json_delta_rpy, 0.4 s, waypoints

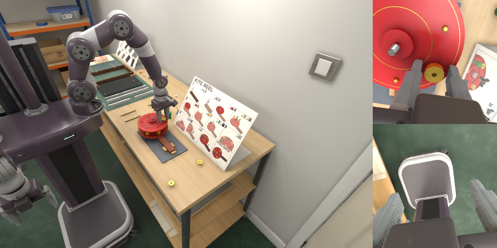R 334 -104 100, 0 0 -100, 0 -100 0, 94. L 149 501 100, 0 1 -100, -4 100 1, 35. Base. Camera 896 93 755, -62 46 -64, 60 80 0

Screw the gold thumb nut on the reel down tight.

{"right": {"position": {"x": -0.2, "y": -0.1, "z": 0.0}}, "left": {"position": {"x": -0.3, "y": -0.3, "z": 0.0}, "rotation": {"roll": 0.0, "pitch": -0.3, "yaw": 40.0}, "grip": 0.00}, "base": {"forward": 0.1, "left": 0.0, "turn_left": 0.0}}
